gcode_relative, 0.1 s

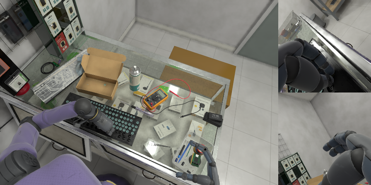R 444 -90 329, -24 96 -12, 89 27 37, 83, tips 17 -11 104, 26 92 107, 7 92 107. L 369 247 33, 12 5 -99, -22 97 2, 0, tips 17 -34 105, 26 -47 106, 7 -47 106. Camera 277 -20 855, 38 32 -87, 70 -72 4

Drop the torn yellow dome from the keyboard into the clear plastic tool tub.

G4 P0
